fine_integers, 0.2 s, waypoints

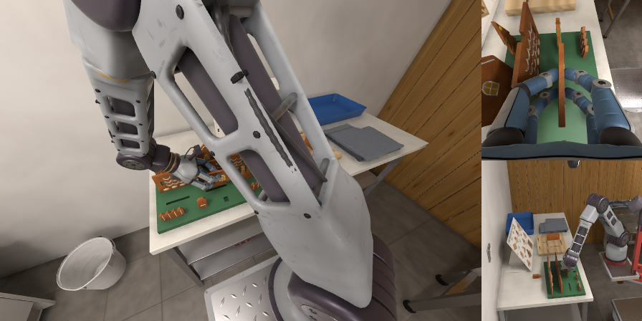R 676 107 87, 0 -71 -71, -100 2 -1, 3, tips 18 -10 146, 18 10 146, -18 9 146, -18 -10 146. Base. Camera 290 159 531, 67 -27 -69, -38 -93 0
67614,10724,8718,17415,-17858,7336,317,1815,-952,14620,1842,966,14592,-1842,927,14640,-1842,-984,14588,0,0,0

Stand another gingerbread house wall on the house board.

66594,9697,12030,16498,-18628,7199,0,1814,-119,14226,1842,-189,14092,-1842,-456,14025,-1842,150,14074,-15,1,0
